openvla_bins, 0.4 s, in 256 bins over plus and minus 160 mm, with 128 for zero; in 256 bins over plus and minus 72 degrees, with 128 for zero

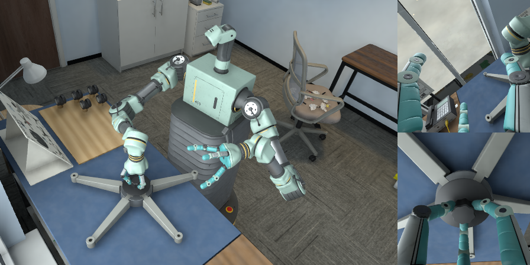R -263 208 1355, -12 74 66, 99 2 16, 35, tips 0 -25 146, 23 13 146, -21 13 146. L 5 107 1099, -92 24 -32, -40 -62 68, 142, tips 0 82 147, 71 -41 147, -71 -41 147. Base. Camera 1172, 12 -74 -66

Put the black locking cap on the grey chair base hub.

127 135 134 128 128 128 36 128 128 128 128 128 128 127 127 128 128 128 128 128 128 128 255 128 128 128 128 128 128 128 128 128 128 128 128
